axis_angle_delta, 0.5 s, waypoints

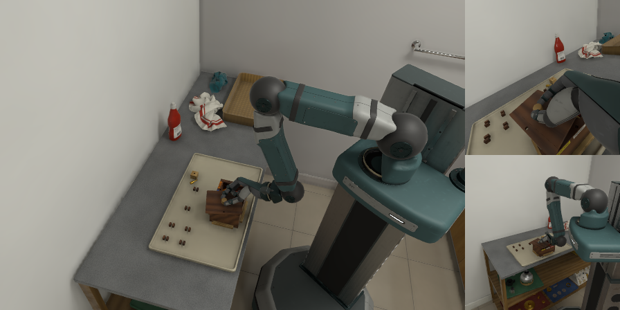R 293 -354 107, 79 -28 -55, -34 -94 0, 4, tips 15 32 124, 16 60 125, 7 44 63. Base. Camera 810 160 1047, -51 -49 -70, -74 67 6

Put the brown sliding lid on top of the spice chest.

position: 0.1 -0.1 0.2; rotation: 0.25 0.88 0.41 16.8; gripper: 0.0; thumb: 0.1 0.7 -0.2; index: 0.1 -0.8 -0.2; middle: 0.0 0.1 -0.1
base: 0.0 0.0 0.0
